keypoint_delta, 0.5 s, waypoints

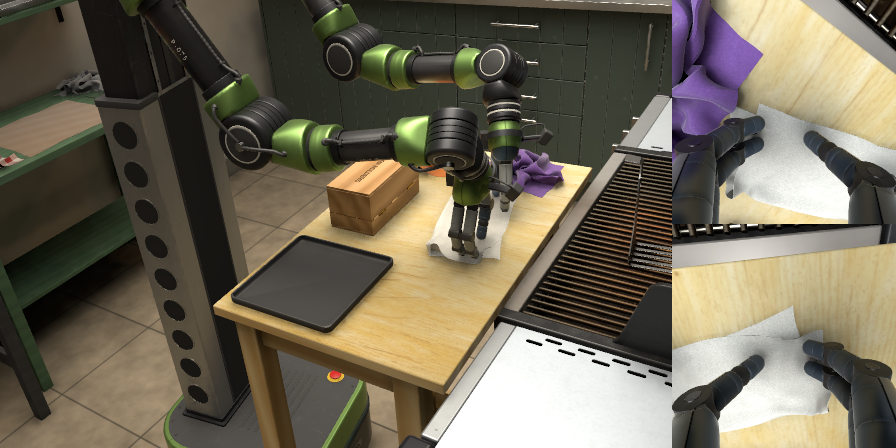R 165 665 1030, 1 100 2, -54 2 -84, 38, tips 0 -28 145, 12 27 147, -12 27 147. L 242 665 1173, 0 100 0, -12 0 -99, 38, tips 0 28 145, 12 -27 147, -12 -27 147. Base. Camera 687, -6 51 86, 99 11 0

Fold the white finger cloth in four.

R501464500497501496502500504t500500500i500500500m500500499 L500465501500499495500499504t500501500i500499500m500499500 B500500500
